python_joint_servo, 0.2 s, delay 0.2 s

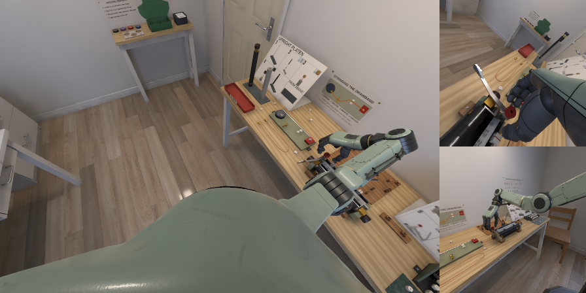R joints 52 51 47 37 -101 -91, 573 -437 109, 0 0 -100, 70 71 0, 47, tips 13 17 149, 31 84 150, 8 83 150, -13 48 80. Torso joints 614. Base. Camera 99 11 801, 54 8 -84, 15 -99 0
arm.servo_j([0.908, 0.897, 0.822, 0.654, -1.769, -1.586])
arm.gripper.move(0.047)
arm.move_thumb(0.013, 0.017, 0.149)
arm.move_index(0.031, 0.084, 0.150)
arm.move_middle(0.008, 0.083, 0.150)
arm.move_ring(-0.013, 0.048, 0.080)
torso.move(0.614)
base.move(0.000, 0.000, 0.000)

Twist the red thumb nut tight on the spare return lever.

arm.servo_j([0.914, 0.902, 0.812, 0.653, -1.770, -1.593])
arm.gripper.move(0.036)
arm.move_thumb(0.020, 0.029, 0.149)
arm.move_index(0.031, 0.083, 0.150)
arm.move_ring(-0.013, 0.048, 0.079)
base.move(0.000, 0.000, 0.001)
